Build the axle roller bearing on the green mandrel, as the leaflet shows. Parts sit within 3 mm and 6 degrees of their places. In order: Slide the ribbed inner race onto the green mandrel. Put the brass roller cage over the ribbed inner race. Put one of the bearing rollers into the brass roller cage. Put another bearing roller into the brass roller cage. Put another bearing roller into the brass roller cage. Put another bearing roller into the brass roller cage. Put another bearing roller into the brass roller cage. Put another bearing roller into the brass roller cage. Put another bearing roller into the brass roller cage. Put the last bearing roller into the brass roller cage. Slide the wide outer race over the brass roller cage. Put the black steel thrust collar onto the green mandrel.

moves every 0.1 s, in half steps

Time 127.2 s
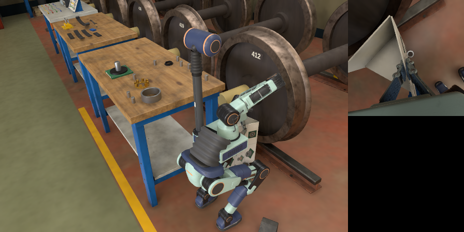C533 R609828694525597507522501402002e639704641

R504498489
hold
hold
hold
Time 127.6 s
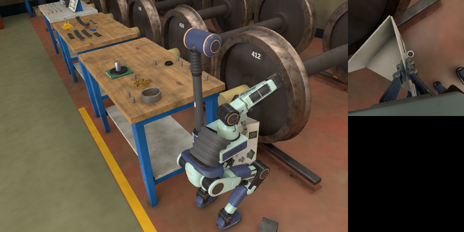C533 R609828693525597504522498402002e639703642

hold
hold
R504502500501504497500
R510504502507506497500
R512506503513508499500
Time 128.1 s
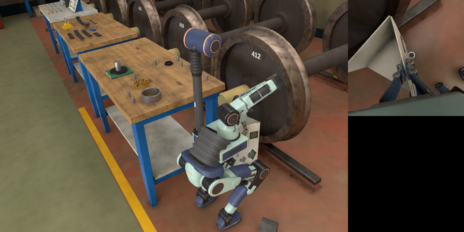C533 R610828693527596506519500402002e639704642

R516508501514508502500e523514463
R523510498518506505500e527516448
R528510494520504506500e525512440
R534510489521504508500e528510423
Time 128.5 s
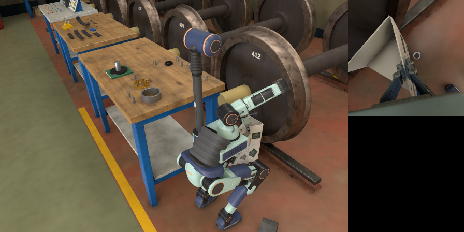C533 R615831693525595517514514402002e644707632

R536510483523502511500e526512409
R542508476522502514500
R547504468521502517500
R550496461519504518500
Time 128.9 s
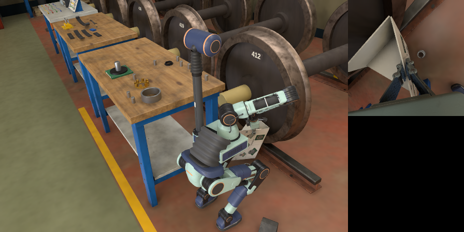C533 R626833687511593534509533406002e649708609

R554486455519506518500
R551472448521508517500
R546456442523510516500
R535444438521510512500
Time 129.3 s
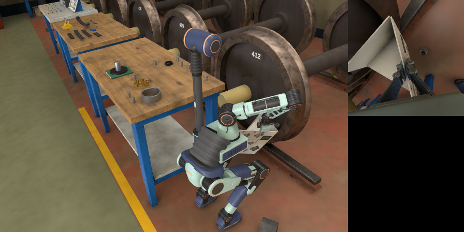C533 R636827677501589546499546411002e646700585

R529438438518508511500
R524436438515506509500
R524436438511506506500
R522436437510506502500
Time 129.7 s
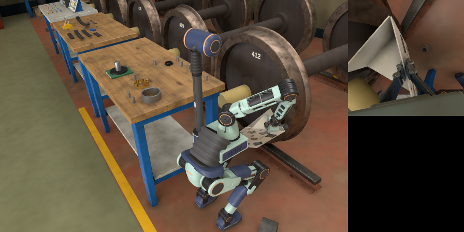C533 R642812661498582557491557418002e634681577

R522438437507506501500
R521440435505504502500
R520442438505504502500
R520444442504506500500e447454500
